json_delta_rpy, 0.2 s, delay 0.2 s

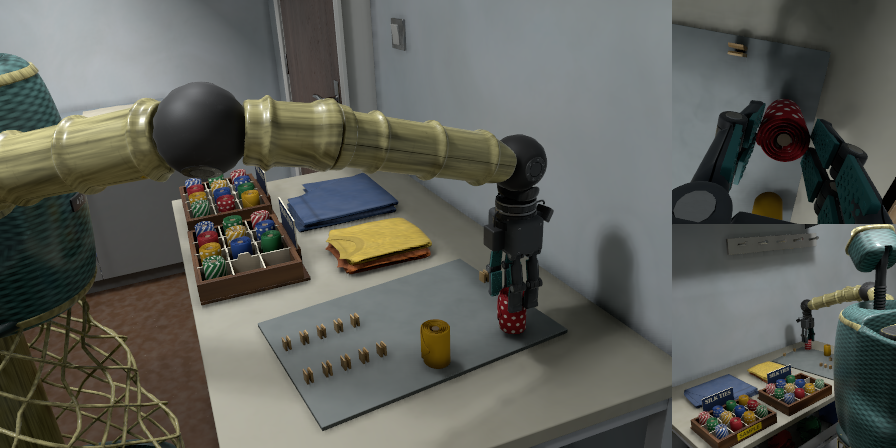R 995 -236 91, 0 0 -100, 27 -96 0, 48. Base. Camera 721 -1089 630, -1 91 -41, 100 -3 -9

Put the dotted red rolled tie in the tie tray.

{"arm": {"position": {"x": -43.0, "y": 23.5, "z": 16.5}, "grip": 0.39}}
